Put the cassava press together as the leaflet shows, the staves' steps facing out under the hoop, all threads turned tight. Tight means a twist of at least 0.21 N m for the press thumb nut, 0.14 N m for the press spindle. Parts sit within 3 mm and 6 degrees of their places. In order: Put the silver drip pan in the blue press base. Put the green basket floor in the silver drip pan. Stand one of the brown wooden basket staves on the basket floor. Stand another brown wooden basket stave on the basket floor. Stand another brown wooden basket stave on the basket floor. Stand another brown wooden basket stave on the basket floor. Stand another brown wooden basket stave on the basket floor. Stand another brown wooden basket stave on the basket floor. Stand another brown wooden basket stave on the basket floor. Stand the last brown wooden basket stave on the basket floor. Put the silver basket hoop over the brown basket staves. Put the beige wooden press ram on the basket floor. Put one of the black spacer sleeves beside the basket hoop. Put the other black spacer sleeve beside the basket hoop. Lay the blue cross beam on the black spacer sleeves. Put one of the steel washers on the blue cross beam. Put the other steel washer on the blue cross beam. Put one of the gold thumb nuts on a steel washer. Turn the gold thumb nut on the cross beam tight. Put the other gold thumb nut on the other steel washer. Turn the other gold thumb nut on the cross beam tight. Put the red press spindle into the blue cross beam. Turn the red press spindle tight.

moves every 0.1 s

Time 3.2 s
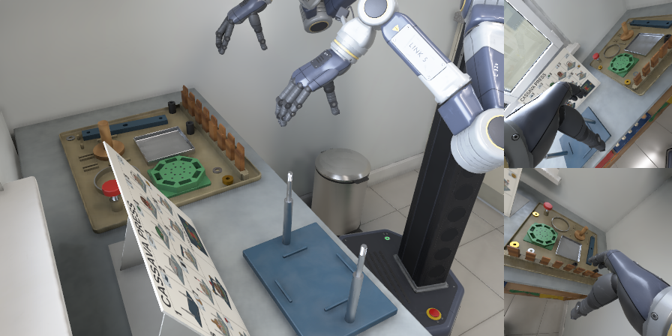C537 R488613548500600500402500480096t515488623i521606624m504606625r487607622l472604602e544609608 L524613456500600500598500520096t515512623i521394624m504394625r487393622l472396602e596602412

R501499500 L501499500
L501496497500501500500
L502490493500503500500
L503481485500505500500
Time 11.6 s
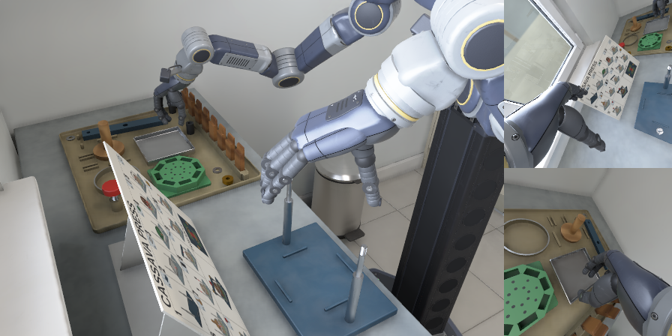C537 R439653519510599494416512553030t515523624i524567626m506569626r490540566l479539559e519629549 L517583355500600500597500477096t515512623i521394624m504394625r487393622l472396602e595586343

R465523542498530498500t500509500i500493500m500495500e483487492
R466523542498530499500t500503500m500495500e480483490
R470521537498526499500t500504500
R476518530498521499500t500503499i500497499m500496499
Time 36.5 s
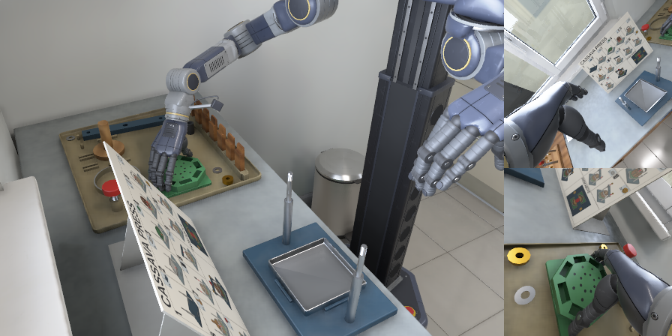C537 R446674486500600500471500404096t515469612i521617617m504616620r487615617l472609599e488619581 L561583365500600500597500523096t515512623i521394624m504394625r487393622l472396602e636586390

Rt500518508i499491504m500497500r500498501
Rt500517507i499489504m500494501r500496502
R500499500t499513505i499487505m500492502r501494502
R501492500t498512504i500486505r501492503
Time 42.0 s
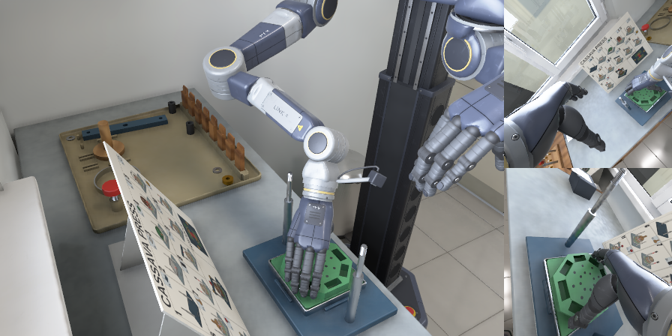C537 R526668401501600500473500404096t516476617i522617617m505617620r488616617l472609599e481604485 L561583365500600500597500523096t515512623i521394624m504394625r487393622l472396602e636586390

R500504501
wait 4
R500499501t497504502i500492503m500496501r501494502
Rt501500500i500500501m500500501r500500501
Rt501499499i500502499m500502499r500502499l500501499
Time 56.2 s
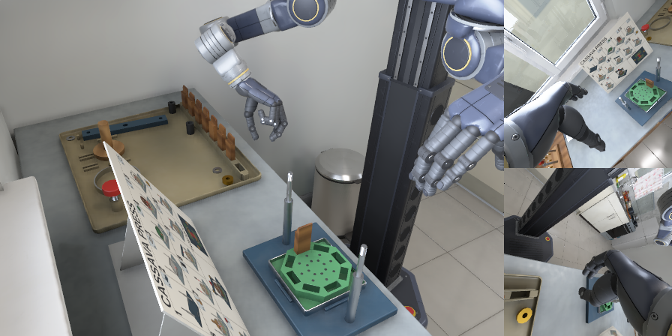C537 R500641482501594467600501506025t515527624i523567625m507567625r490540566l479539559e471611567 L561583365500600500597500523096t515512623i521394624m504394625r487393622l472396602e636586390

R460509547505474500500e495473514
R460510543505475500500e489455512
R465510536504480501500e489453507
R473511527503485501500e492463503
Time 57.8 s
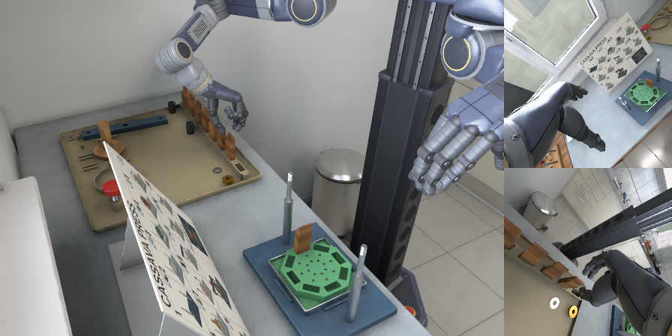C537 R479651504513597477588500548025t515527624i523567625m507567625r490540566l479539559e467590572 L561583366500600500597500523096t515512623i521394624m504394625r487393622l472396602e636586390

hold
hold
R500506500500499500500
R501513500
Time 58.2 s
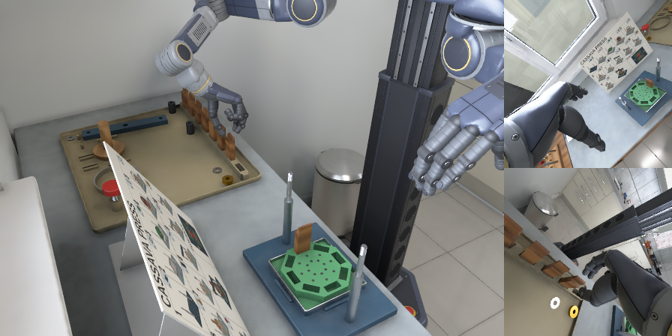C537 R479653504513597477587500548025t515527624i523567625m507567625r490540566l479539559e467590572 L561583366500600500597500523096t515512623i521394624m504394625r487393622l472396602e636586390

R501518501
R500520502t500503500i500496500m500495500
R500518501t500504500i500495500
R501514501t500504500i500495500m500494500e499504497
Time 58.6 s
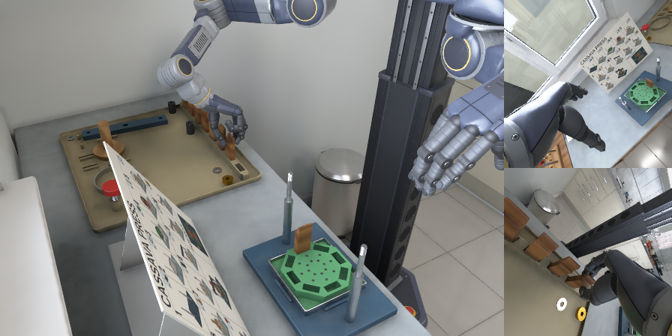C537 R479661504513596477587500548018t515530624i523563625m507562626r490540566l479539559e468595571 L561583366500600500597500523096t515512623i521394624m504394625r487393622l472396602e636586390

R501508501t500504500i500495500m500494500
Rt500503500i500495500m500494500
Rt500504500i500495500m500494500
Rt500499500i500495500m500500499
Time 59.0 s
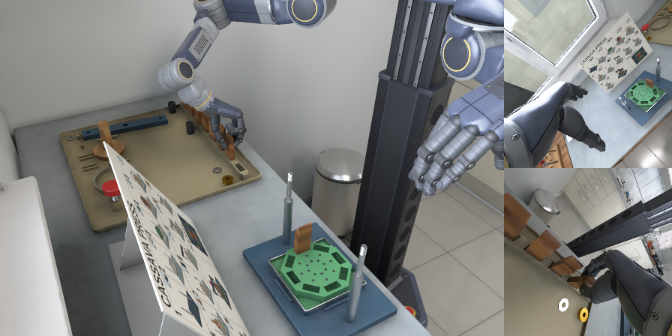C537 R480662504513597477587500548011t515531625i524558626m507557626r490540566l479539559e467595571 L561582366500600500597500523096t515512623i521394624m504394625r487393622l472396602e636586390

Rt500503499i500498499m499497498
Rt501510497i499497498m499495497r500500498l500500499
Rt502516495i499494497m499492497r500500497l500500497
Rt502516495i499493498m500492497l501500497
Ri499493498r500500497
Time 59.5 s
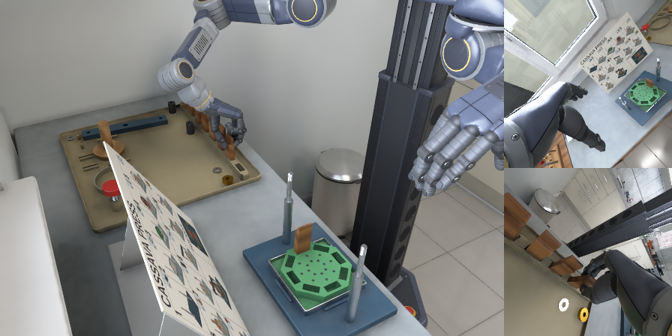C537 R480662504513597477587500548009t515533624i524557625m506557625r490540563l479539557e467595571 L561583365500600500597500523096t515512623i521394624m504394625r487393622l472396602e636586390

Rr500500497l501501498e503509501
Rt501515495l500500498e506517502
Rr500500497l500500498e506519500
R500494501l500500498
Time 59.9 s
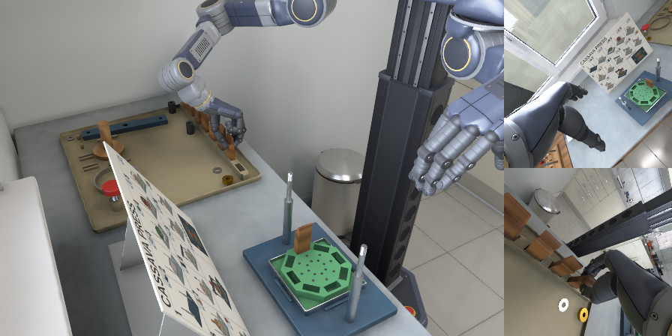C537 R480662504513596477587500548009t515533624i524557625m507557625r490540560l479539555e469601571 L561583366500600500597500523096t515512623i521394624m504394625r487393622l472396602e636586390

R500486500r500501497l500501498e497492499
R505476496500504501500e497487501
R512469491500509501500e499489504
R521466484500516500500i498493497r500501499l500501499e500493504
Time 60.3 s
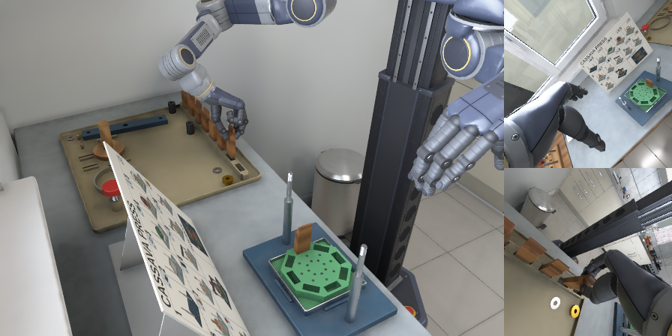C537 R482653502510597477591501542009t515533624i524557625m507557626r490541558l479540553e469597572 L561583366500600500597500523096t515512623i521394624m504394625r487393622l472396602e636586390

R530467476500523499500e501497504
R534467472499527500500e501497502
R535467471499528500500r499501499l500501499e500500499
R535469470499528499500
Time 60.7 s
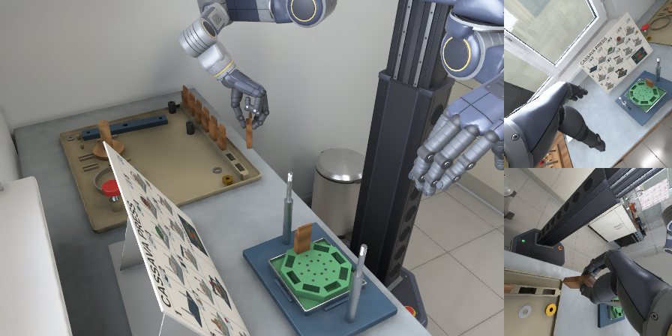C537 R495638490500597474600501506009t515533624i523557625m507557626r490542557l478541552e469595573 L561582366500600500597500523096t515512623i521394624m504394625r487393622l472396602e636586390

R534472468499529499500
R532476467499529500500e488484484
R529481466499529500500e485477476
R527487465499529500500e483473468
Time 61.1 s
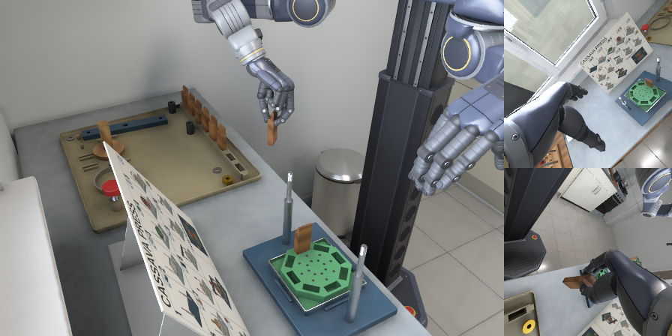C537 R508628476489597477593501463009t515533624i523557625m507557626r490542556l478542551e464589566 L561582366500600500597500523096t515512623i521394624m504394625r487393622l472396602e636586390

R526492464499528499500e482469460
R524497463499528499500e484466449
R521500462499527500500e487482439
R519503461498527500500e494497430
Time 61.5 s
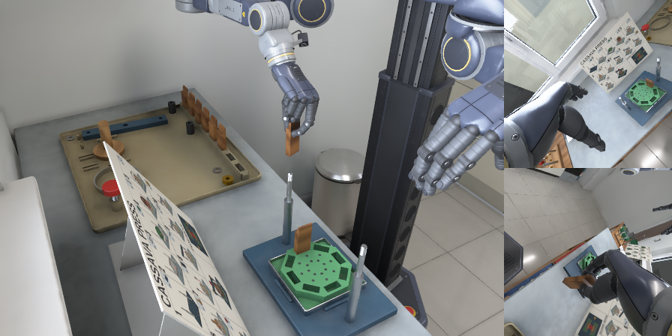C537 R518626460481597484569501428009t515533624i523557625m507557626r490542556l478542551e457576543 L561582365500600500597500523096t515512623i521394624m504394625r487393622l472396602e636586390

R518507459498528500500e501501424
R515511457498529501500
R513514456499529501500
R511517456499529501500
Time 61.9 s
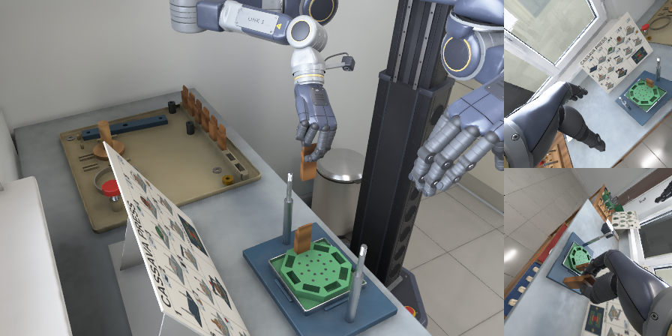C537 R525630441476597492533501406009t515533624i523557625m507557626r490542556l478542551e461578510 L561583365500600500597500523096t515512623i521394624m504394625r487393622l472396602e636586390

R509520455499529501500
R508521455499528501500e534512444
R507522457499527501500e537511451
R506521463499524501500
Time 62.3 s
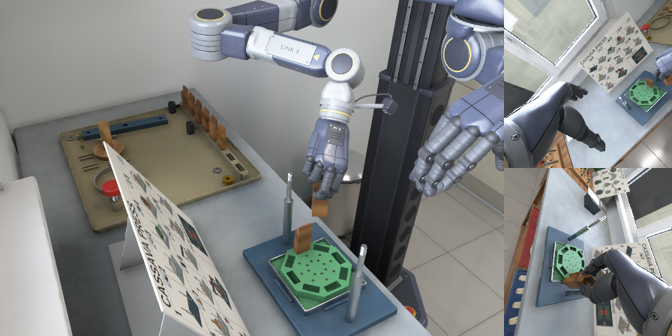C537 R529638424475597502496501400009t515533624i523557625m507557626r490542556l478542551e475583485 L561583365500600500597500523096t515512623i521394624m504394625r487393622l472396602e636586390

R504518471499519501500
R502517482499512501500
R500518493
R499513500
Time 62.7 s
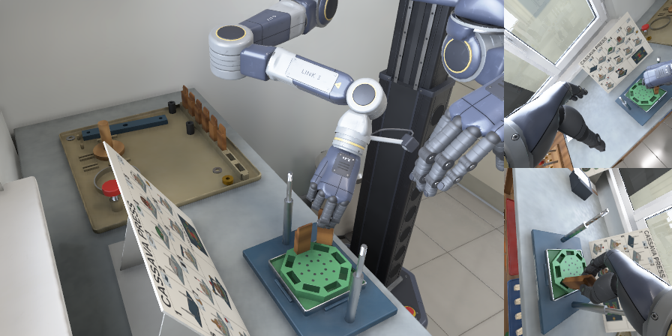C537 R531648413475597507472500404009t515533624i523557625m507557626r490542556l478542551e484589477 L562583365500600500597500523096t515512623i521394624m504394625r487393622l472396602e636586390

R500505502
hold
hold
hold
